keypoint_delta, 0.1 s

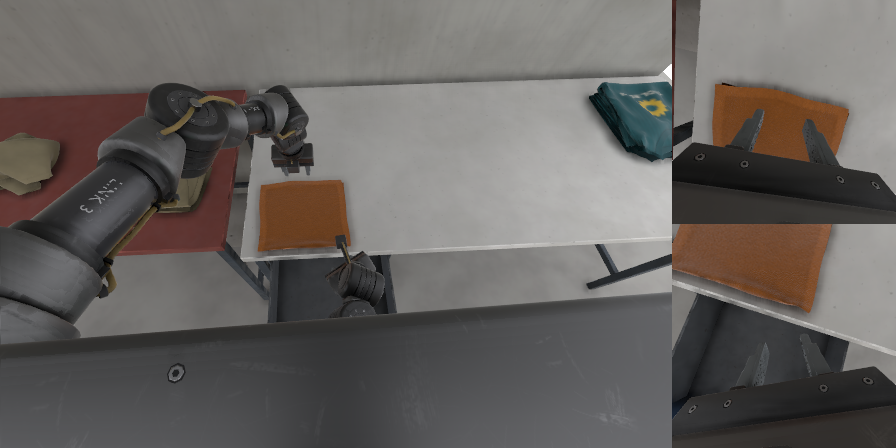R 23 718 255, -13 85 50, 84 -18 52, 45. L -118 678 544, -1 98 21, 100 0 5, 55. Base. Camera 1583, 0 88 47, 100 0 0

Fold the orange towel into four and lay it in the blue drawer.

R494499511498502497509503496 L503506498499500502499500502 B500500500
